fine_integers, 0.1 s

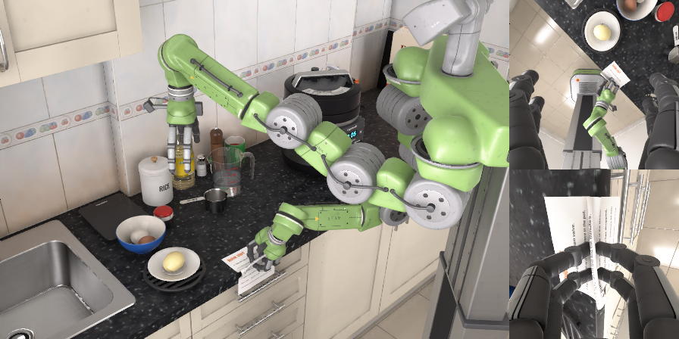R 452 -163 922, 35 -35 -87, -62 61 -49, 0, tips 18 -8 144, 18 8 144, -18 9 144, -18 -6 143. L 633 -66 1337, 0 0 -100, 0 -100 0, 126, tips 18 74 147, 18 -74 147, -18 -74 147, -18 74 147. Camera 389 1146 2022, 5 -86 -51, -100 -6 1
45228,-16336,92170,-11057,26379,-6980,0,1837,-774,14401,1842,773,14394,-1842,896,14448,-1842,-642,14338,63340,-6587,133677,-31400,-6,43,12610,1842,7400,14657,1842,-7408,14654,-1842,-7408,14654,-1842,7408,14653

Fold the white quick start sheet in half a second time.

44606,-15762,95131,-11362,27103,-5477,0,1836,-182,14190,1842,-297,13976,-1842,-406,13947,-1842,346,13936,63326,-6587,133663,-31393,-5,56,12610,1842,7400,14657,1842,-7408,14654,-1842,-7408,14654,-1842,7408,14653
